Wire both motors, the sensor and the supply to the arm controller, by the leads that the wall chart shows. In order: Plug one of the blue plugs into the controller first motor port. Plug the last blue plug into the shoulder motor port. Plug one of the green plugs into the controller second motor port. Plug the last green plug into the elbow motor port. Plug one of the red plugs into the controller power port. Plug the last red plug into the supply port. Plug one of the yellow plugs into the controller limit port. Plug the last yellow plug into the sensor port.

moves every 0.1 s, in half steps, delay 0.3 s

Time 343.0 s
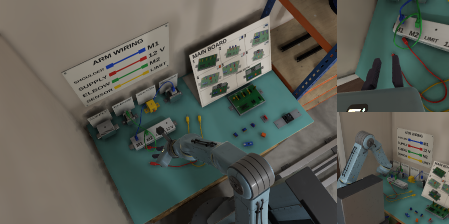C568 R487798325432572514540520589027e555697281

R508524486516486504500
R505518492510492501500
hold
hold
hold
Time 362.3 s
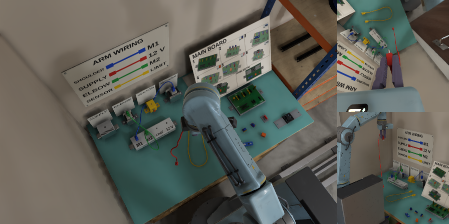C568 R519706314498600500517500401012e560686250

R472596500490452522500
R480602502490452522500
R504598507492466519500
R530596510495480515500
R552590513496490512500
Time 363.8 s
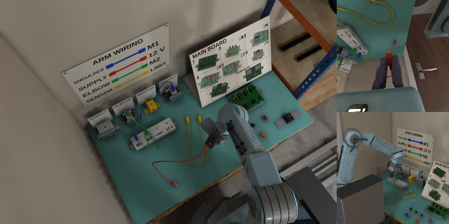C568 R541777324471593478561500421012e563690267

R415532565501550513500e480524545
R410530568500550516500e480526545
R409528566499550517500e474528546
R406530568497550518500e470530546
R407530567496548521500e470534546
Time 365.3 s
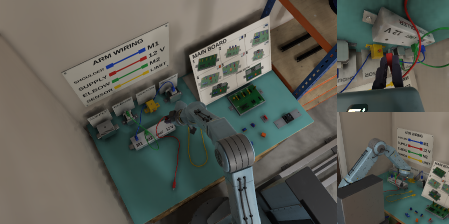C568 R496808362438577516473498404012e548712300

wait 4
R501514502
R502526503
R502524503
R500514500
R499514498
R500518500
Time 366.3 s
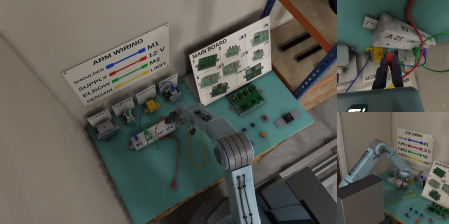C568 R496812362438577516473498404012e548714302

R500514500
hold
hold
R500514500
R500520500
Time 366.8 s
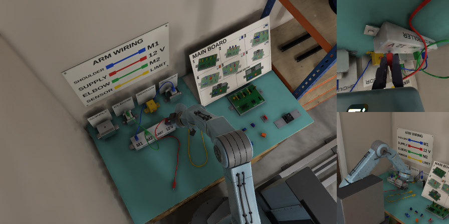C568 R496815362437576516473498404012e548716304

R500520500
R500516500499500498500
hold
hold
R498504501
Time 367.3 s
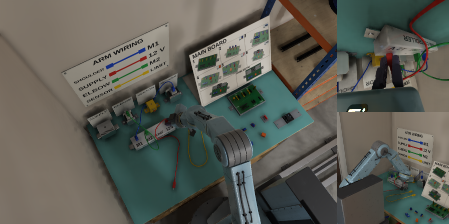C568 R496816362437576517473499404012e549716305

R498498501
R500496500
hold
hold
R500496500500500500510
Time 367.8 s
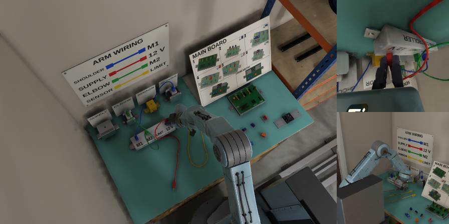C568 R496816362438577516473498404012e548716305

R499496498500500500511
hold
hold
hold
R502498499
R510488497
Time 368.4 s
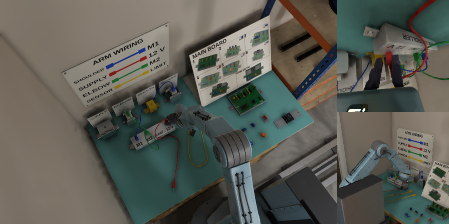C568 R496815362438577516473498404023e548716304

R520470495501500497500
R531444493496500486500
R534424491493498474500
R530420491492498463500
R525422494489498458500
R521426492489492455500e464484456
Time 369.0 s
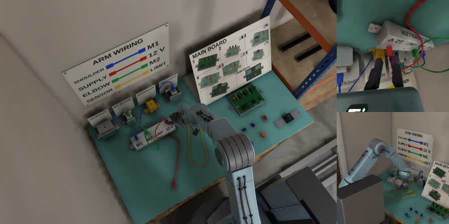C568 R500809361441579515473499404023e548711299

R520436486494474459500e478490471
R513454478498452469500e489494486
R504478472500430484500e503498498
R498496466499416498500e513500506
R497502464499408505500e518498510
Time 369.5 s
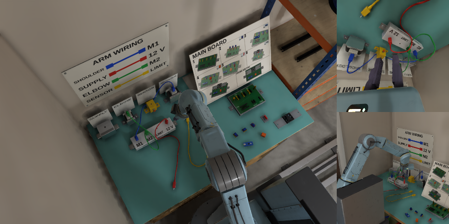C568 R507787357475597504487500401023e539703284

R494502464501406509500e520498509
R496504463500410512500e520500509
R498504462498410515500
R497504464498410520500
R496506463498408524503
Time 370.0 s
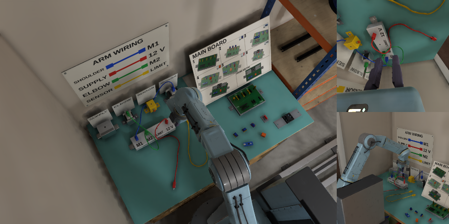C568 R506786349480597488556502417023e542703286

R495506461499410526500e520502514
R496506463499412529500e523504514
R498506462499412533500e521506515
R497508460497412537500e518506515
R495506461498412539500e518508517
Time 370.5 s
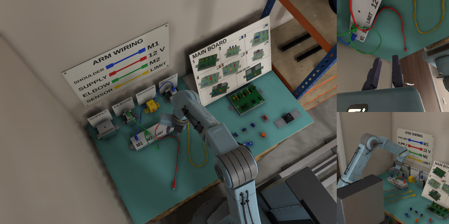C568 R505787337481593469598519497026e548703289

R494508464497416542500
R497508460497416546500
R497508460497418549500
R495512461497422549500e520514525
R495520461496424551500e523520530
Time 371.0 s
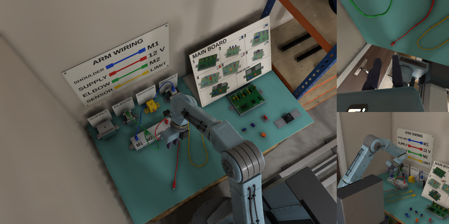C568 R504789327482586452557549566026e553705293

R497524460495426554500e521524532
R495530456496426559500e519528535
R495532456495428561500e521532539
R496532458493432562500e521536543
R497534455493434565500e522542545
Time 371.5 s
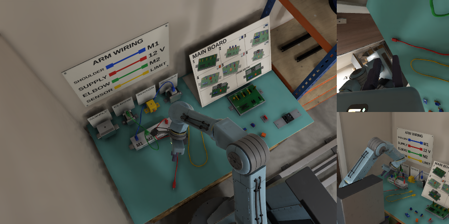C568 R503794315484576437472558577026e559711301

R496534458494436564500e523548547
R497536460494442564500e519550543
R498538469495454554500e496536528
R498546478496470535500e479526520
R496548486498484520500e473522514
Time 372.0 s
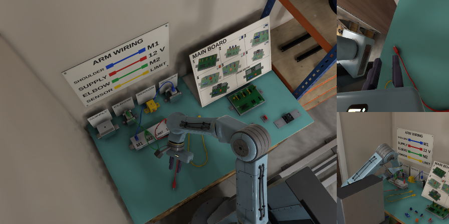C568 R502803305487565425412528539026e564720311

R499538494e477516509
R500522500501498502500e485508502
R500510500e491502501
hold
hold
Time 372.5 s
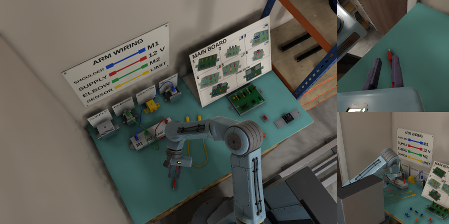C568 R501815299488559420401500515026e560727316

hold
hold
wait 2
R501516490
R504532479500502500500e486508504
R504540476e474506499
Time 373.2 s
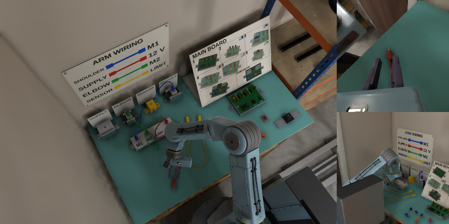C568 R501816299489559420401500514026e559728317

R504538479e468506498
R502532485e474508499
R501522490e481506500
Re487502498
hold
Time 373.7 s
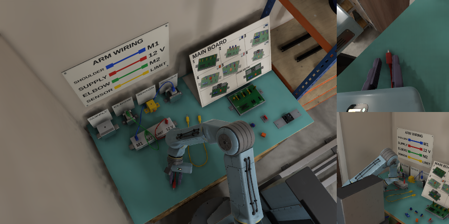C568 R502825294488559420401500515026e553730317

hold
R500500500500500500474
hold
hold
hold
hold
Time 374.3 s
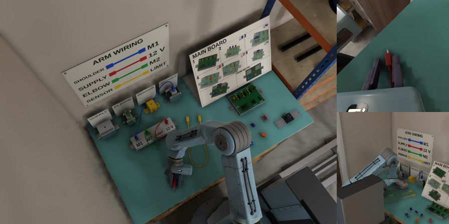C568 R502827293488559420401500515023e552730317

hold
hold
hold
R500484500
R499466503
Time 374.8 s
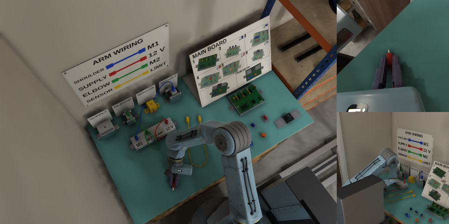C568 R502827293488559420401500515012e552730317

R491442508507500503500
R476426519514498508500
R461418533526496512500
R448420545534496517500
R439422550540494520500e499446444
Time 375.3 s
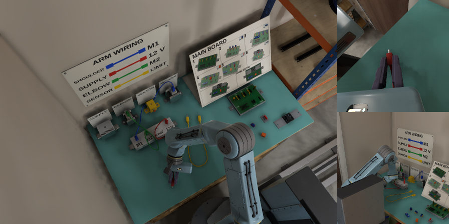C568 R500815296487563423401496514012e553721310

R436424553545494520500e496454446
R434424554545492517500e488460449
R433430555544492515500e475466450
R427446560546492514500e454476451
R423462565548490513500e437488454
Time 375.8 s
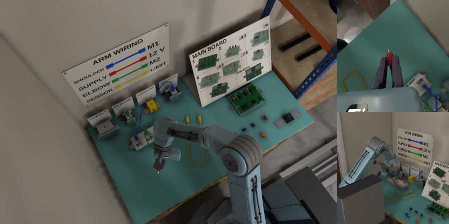C568 R483793309478584451403476503012e551707295

R415478572548488511500e426502463
R411490577547488509500e418516472
R407498579548490506500e411524476
R409500578549490503500e410532475
R411504577550490502500e407540474
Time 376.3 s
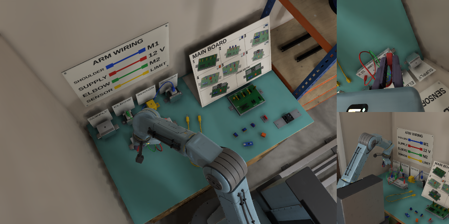C568 R462782328471595488407469480012e534705285

R412512574549488501500e404550472
R415528568550488498500e400560469
R418546561549490496500e399570465
R429558549545492497500e407576465
R444564538539494495500e417578466
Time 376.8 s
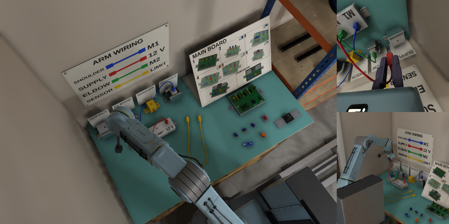C568 R437784348469591527411482458012e509718278

R466566525526496496500e438564474
R482566513512498497500
R497552507
R501534502
R502518499
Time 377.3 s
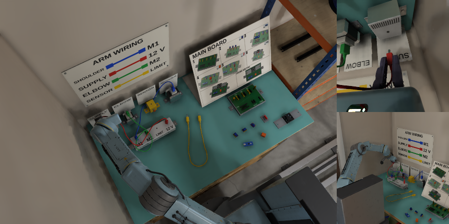C568 R424800356470581550413499450012e490735272

hold
hold
hold
hold
hold
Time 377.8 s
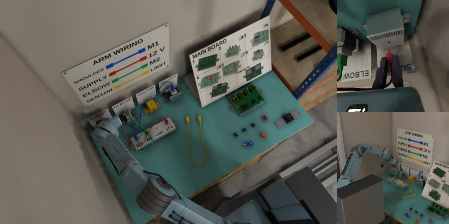C568 R424804356470581550413499451012e489738272

hold
R499510498
R498520497
R498520497
R499512498501500502500
R500514500
R500518500
R500514500
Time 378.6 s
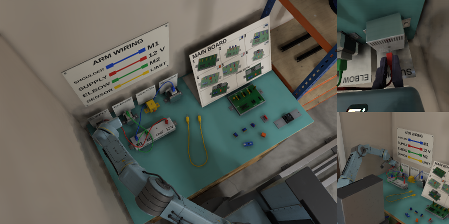C568 R424808356470581550413499451012e488739272

hold
hold
R502512499
R502514499
hold
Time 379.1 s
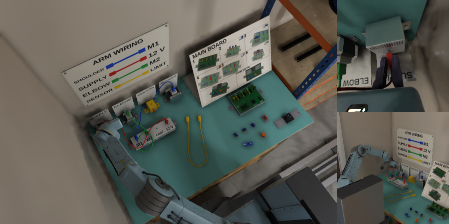C568 R423809356470580551413498451012e488740272

hold
R502518499
R502522499
hold
hold
hold
